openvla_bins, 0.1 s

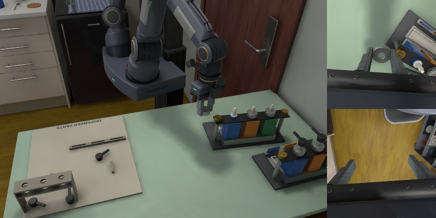R -465 -518 1407, -1 78 62, 47 55 -69, 110. L 143 2 968, -1 79 62, 82 -35 45, 35. Base. Camera 775, 1 -78 -62

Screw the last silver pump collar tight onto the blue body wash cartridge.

128 128 128 128 128 128 255 145 123 129 128 118 119 70 128 128 128
